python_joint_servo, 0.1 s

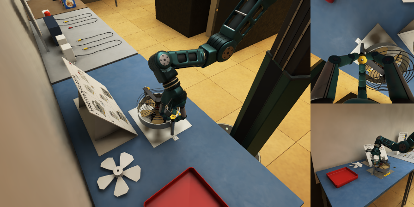R joints -23 32 70 41 -111 84, 469 239 133, 0 0 -100, 66 -75 0, 22, tips 0 -19 152, 16 9 152, -17 10 152. Torso joints 841. Base. Camera 546 717 717, -1 -69 -72, -100 5 -4
arm.servo_j([-0.402, 0.556, 1.225, 0.715, -1.932, 1.466])
arm.gripper.move(0.022)
arm.move_thumb(0.000, -0.019, 0.152)
arm.move_index(0.016, 0.009, 0.152)
arm.move_middle(-0.017, 0.010, 0.152)
torso.move(0.841)
base.move(0.000, 0.000, 0.000)

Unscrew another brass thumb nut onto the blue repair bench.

arm.servo_j([-0.397, 0.451, 1.408, 0.696, -1.707, 1.853])
arm.gripper.move(0.023)
arm.move_thumb(0.000, -0.020, 0.152)
arm.move_index(0.018, 0.010, 0.152)
arm.move_middle(-0.018, 0.010, 0.152)
